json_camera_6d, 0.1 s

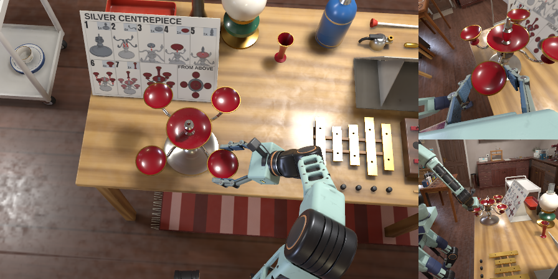R 39 69 1249, -70 5 71, 23 -93 30, 85. Base. Camera 1381, 1 -35 -94
{"arm": {"position": [0.039, 0.069, 1.249], "rotation": [-0.672, -0.373, -0.640, 0.232, -0.927, 0.296], "gripper": 0.085}, "base": [0.000, 0.000, 0.000]}

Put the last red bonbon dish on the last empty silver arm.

{"arm": {"position": [0.039, 0.071, 1.254], "rotation": [-0.678, -0.370, -0.635, 0.232, -0.927, 0.294], "gripper": 0.076}, "base": [0.000, 0.000, 0.000]}
